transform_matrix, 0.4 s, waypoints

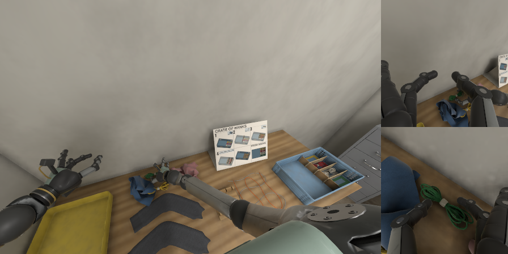R 644 41 32, 65 45 -61, 64 -75 13, 51, tips 0 -35 145, 23 103 129, 0 33 147, -23 102 129. L 556 238 398, 85 -48 -21, -49 -87 0, 28, tips 0 24 145, 23 -103 129, 0 -22 147, -23 -102 129. Base. Camera 135 -26 816, 72 -26 -64, -33 -94 0
right matrix: 0.403 0.644 0.650 0.644 0.483 -0.753 0.447 0.041 0.778 0.134 -0.614 0.032; gripper: 0.051; thumb: 0.000 -0.035 0.145; index: 0.023 0.103 0.129; middle: 0.000 0.033 0.147; ring: -0.023 0.102 0.129
left matrix: 0.182 -0.488 0.854 0.556 -0.097 -0.873 -0.478 0.238 0.978 0.005 -0.206 0.398; gripper: 0.028; thumb: 0.000 0.024 0.145; index: 0.023 -0.103 0.129; middle: 0.000 -0.022 0.147; ring: -0.023 -0.102 0.129
base: 0.000 0.000 0.000

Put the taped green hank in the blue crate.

right matrix: 0.403 0.643 0.651 0.644 0.484 -0.754 0.445 0.041 0.777 0.136 -0.615 0.014; middle: 0.000 0.034 0.147; ring: -0.023 0.102 0.130
left matrix: 0.181 -0.488 0.854 0.555 -0.098 -0.873 -0.478 0.238 0.979 0.003 -0.206 0.398
